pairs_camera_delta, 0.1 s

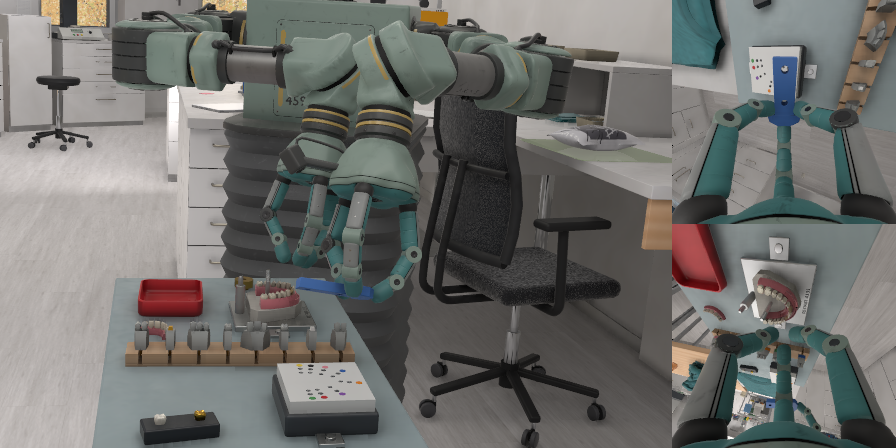R -48 37 1135, -21 97 -8, 95 18 -26, 15, tips 0 -15 146, 13 7 147, -14 8 147. L 25 62 929, -15 97 -18, -68 3 73, 23, tips 0 20 147, 17 -9 147, -16 -9 146. Base. Camera 381, 6 -97 -22

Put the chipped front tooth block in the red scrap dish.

R: position x=+0 y=+7 z=+2 grip=-1 thumb thumb_x=+0 thumb_y=+0 thumb_z=+0 index index_x=+0 index_y=+0 index_z=+0 middle middle_x=+0 middle_y=+0 middle_z=-1 | L: rotation rx=+0.0 ry=+0.0 rz=+0.1 grip=-16 thumb thumb_x=+0 thumb_y=-7 thumb_z=-3 index index_x=-10 index_y=+6 index_z=-4 middle middle_x=+9 middle_y=+5 middle_z=-4 | base forward=+0 left=+0 turn_left=+0.0
